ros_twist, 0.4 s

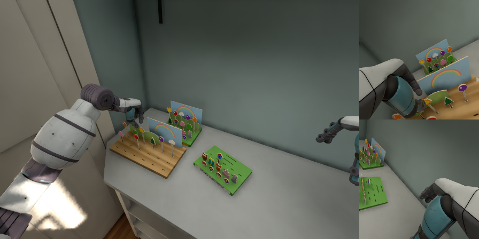R 546 -391 323, 0 0 -100, 100 0 0, 119, tips 21 -14 152, 30 130 154, 6 130 155. L 782 290 189, 9 -9 -99, -95 28 -11, 3, tips 22 -41 153, 24 -74 155, 9 -54 93. Base. Head 7 37. Camera 187 11 685, 79 10 -61, 13 -99 0

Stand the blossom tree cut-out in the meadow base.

right_twist: {linear: {x: 0.000, y: 0.000, z: 0.000}, angular: {x: 0.00, y: 0.00, z: 0.00}}
right_gripper: {position: 0.119}
right_thumb: {thumb_x: 0.000, thumb_y: 0.000, thumb_z: 0.000}
right_index: {index_x: 0.000, index_y: 0.000, index_z: 0.000}
right_middle: {middle_x: 0.000, middle_y: 0.000, middle_z: 0.000}
left_twist: {linear: {x: 0.038, y: 0.233, z: -0.021}, angular: {x: 0.09, y: -0.19, z: 0.15}}
left_gripper: {position: 0.003}
left_thumb: {thumb_x: 0.000, thumb_y: 0.000, thumb_z: 0.000}
left_index: {index_x: 0.000, index_y: 0.000, index_z: 0.000}
left_middle: {middle_x: 0.000, middle_y: 0.000, middle_z: 0.000}
cmd_vel: {linear: {x: 0.000, y: 0.000}, angular: {z: 0.000}}
head: {pan: 0.00, tilt: 0.00}
